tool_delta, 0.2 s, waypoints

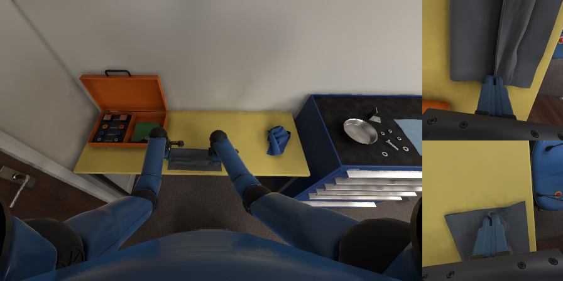R 33 869 425, 0 100 0, -5 0 -100, 2. L -235 869 442, 0 100 0, -5 0 -100, 3. Base. Head 0 57. Camera 887, 0 84 54, 100 0 0

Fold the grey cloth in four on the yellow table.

R500500504500500500498 L500500504500500500503 B500500500
